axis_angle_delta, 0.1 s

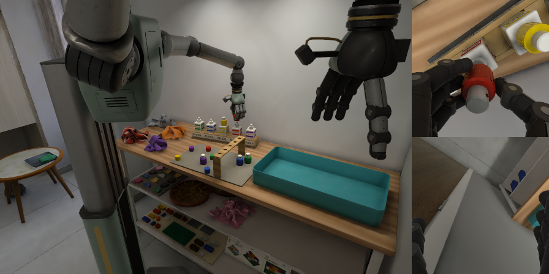R 515 -383 512, 0 0 -100, 0 100 0, 126, tips 0 -75 145, 23 74 147, 0 74 147, -23 74 147. L 453 641 174, -1 0 -100, -43 90 0, 31, tips 0 23 145, 23 -18 146, 0 -25 147, -23 -18 146. Base. Camera 289 -753 670, -2 91 -41, 100 0 -5

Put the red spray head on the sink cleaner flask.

right position: 0.0 0.0 0.0; rotation: 0.70 -0.71 -0.06 0.1
left position: 0.2 0.0 -0.7; gripper: 1.6; thumb: 0.0 -0.4 -0.1; index: 0.0 0.0 0.0; middle: 0.0 0.8 -0.2; ring: 0.0 0.1 0.0
base: 0.0 0.0 0.0
